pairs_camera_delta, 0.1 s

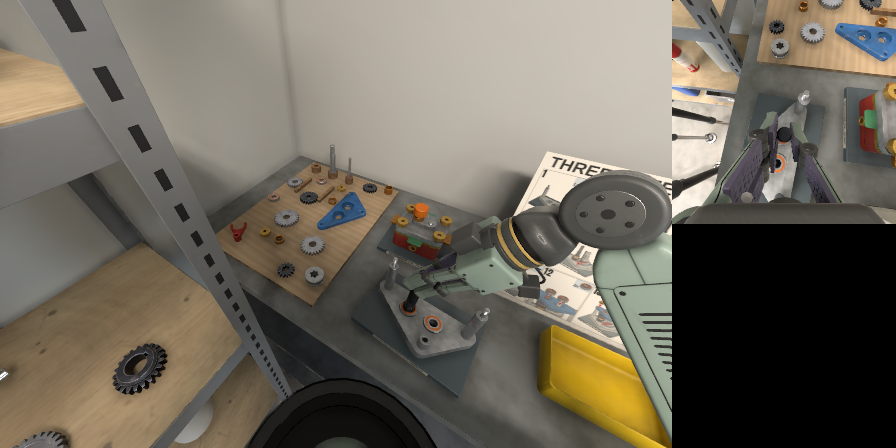R 145 95 422, -48 45 75, 43 -62 65, 14. Base. Head 3 44. Camera 492, 0 -72 -69

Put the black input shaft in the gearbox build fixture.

position x=+0 y=+1 z=+1 rotation rx=+0.0 ry=+0.1 rz=-0.1 grip=+11 | base forward=+0 left=+0 turn_left=+0.0
